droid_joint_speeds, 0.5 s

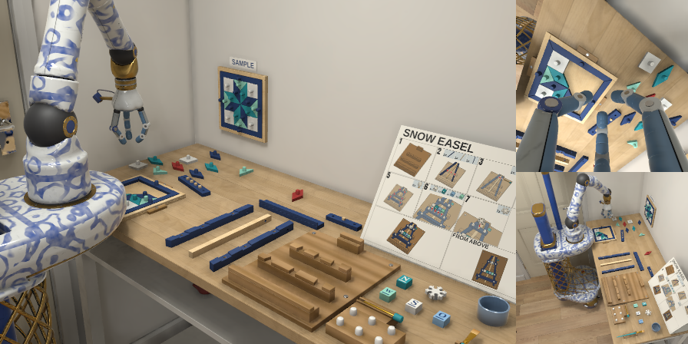R joints -22 20 10 119 -4 41 31, 396 206 148, 1 2 -100, 100 6 1, 32, tips 0 -24 146, 21 12 147, -20 12 146. Torso joints 549. Base. Camera -521 -1190 696, 67 64 -37, 69 -72 0

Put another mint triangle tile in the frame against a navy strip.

[0.03, 0.45, -0.05, -0.44, -0.09, 0.00, -0.11, 0.78, 0.000, 0.000, 0.000, 0.000, 0.000, 0.000, 0.000, 0.000, 0.000, 0.000, 0.000, 0.000, 0.000]
